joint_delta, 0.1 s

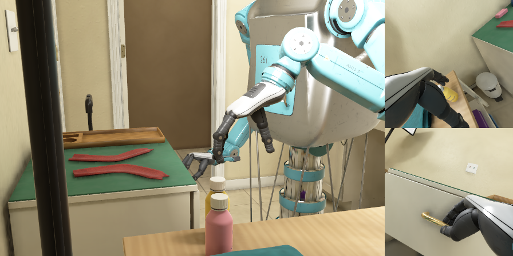R joints -26 19 -8 75 3 41 32, 294 -255 694, 63 40 -66, 76 -13 64, 6, tips 15 36 124, 20 57 125, 4 56 125. L joints 8 49 -2 136 37 -89 34, 408 311 963, 0 0 -100, -100 0 0, 96, tips 15 12 123, 21 -106 124, 4 -106 125. Torso joints 337. Base. Camera 797 955 1185, -39 -89 -23, -92 40 -1

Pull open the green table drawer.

R449490506511499536482494t503518493i500489496m500496497 L499500500500500500500500 B500500500
